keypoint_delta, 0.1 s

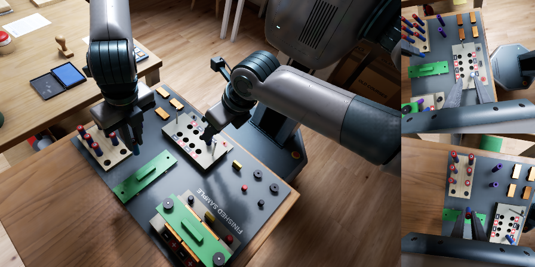R -132 543 340, -1 100 0, 71 1 71, 17. L 74 532 375, -18 97 19, 71 0 70, 34. Camera 662, 7 82 57, 100 -8 0

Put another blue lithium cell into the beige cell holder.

R573482511513499513489499489 L523464426464480536464480536
